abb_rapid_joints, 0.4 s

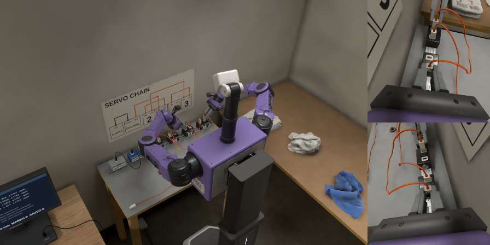R joints 95 54 52 68 135 72 -123, 565 -309 94, 3 66 -75, 100 -4 0, 16. L joints 75 5 85 54 104 56 -75, 572 -132 94, -3 -68 -73, -100 4 1, 16. Torso joints 790. Base. Camera -698 775 1550, 60 -43 -67, -58 -81 0
T_ROB_R: MoveAbsJ [95.5,53.7,52.5,68.4,134.7,72.1,-122.5], vmax, fine, tool0;
T_ROB_R: g_MoveTo 15.8;
T_ROB_L: MoveAbsJ [75.3,5.1,85.0,54.3,103.9,56.4,-74.7], vmax, fine, tool0;
T_ROB_L: g_MoveTo 15.8;
Set_torso [790.1];
Set_base [0.0,0.0,0.0];

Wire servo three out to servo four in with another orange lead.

T_ROB_R: MoveAbsJ [92.9,52.4,53.2,66.0,135.8,72.1,-124.2], vmax, fine, tool0;
T_ROB_R: g_MoveTo 0.0;
T_ROB_L: MoveAbsJ [73.9,4.0,85.1,51.8,104.2,56.3,-76.6], vmax, fine, tool0;
T_ROB_L: g_MoveTo 0.0;
Set_base [-0.1,0.0,0.0];
